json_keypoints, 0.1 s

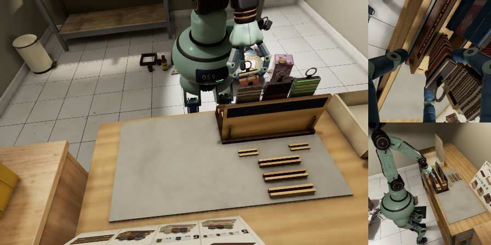R 298 66 174, 26 8 -96, 96 -2 26, 69, tips 0 -42 147, 37 21 147, -37 21 147. Base. Camera 845 -143 612, -65 -1 -76, 9 99 -8
{"arm": {"points": [266.5, 56.2, 289.5, 255.2, 66.9, 162.5, 340.9, 64.9, 185.7], "thumb": [0.0, -42.0, 146.5], "index": [37.0, 21.1, 146.6], "middle": [-37.2, 20.8, 146.8]}, "base": [0.0, 0.0, 0.000]}

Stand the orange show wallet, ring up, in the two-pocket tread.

{"arm": {"points": [267.0, 54.9, 287.5, 262.7, 65.4, 162.4, 334.2, 63.7, 181.8], "thumb": [0.0, -41.7, 146.6], "index": [31.2, 20.7, 145.8], "middle": [-31.7, 20.1, 146.0]}, "base": [-0.1, 0.1, 0.000]}
